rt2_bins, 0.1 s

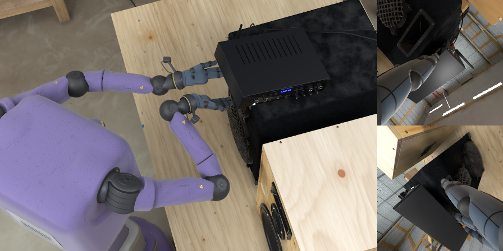R 510 -345 1498, 81 -47 35, 29 -20 -94, 26, tips 51 88 63, 26 130 84, 7 130 84. L 568 -264 1531, 37 -51 77, -47 62 63, 26, tips 50 -88 63, 26 -130 84, 7 -130 85. Camera -371 -827 3275, 36 26 -90, 49 -87 -6

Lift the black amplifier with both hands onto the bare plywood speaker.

0 134 124 128 122 118 127 174 128 128 128 128 128 128 128 128 128 129 127 132 129 129 128 224 130 128 128 128 128 128 128 128 128
